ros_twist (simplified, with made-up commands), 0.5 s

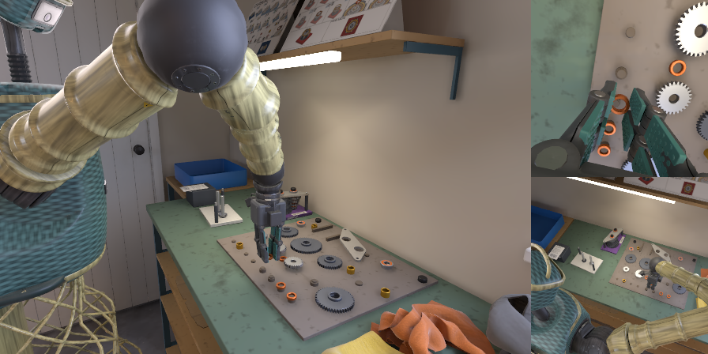R 579 -294 83, 1 0 -100, 100 -3 1, 20. Base. Camera 235 -998 499, 42 87 -26, 90 -43 0

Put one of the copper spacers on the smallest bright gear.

twist: {linear: {x: 0.009, y: 0.217, z: 0.057}, angular: {x: 0.00, y: 0.00, z: 0.00}}
gripper: {position: 0.000}
cmd_vel: {linear: {x: 0.000, y: 0.000}, angular: {z: 0.000}}
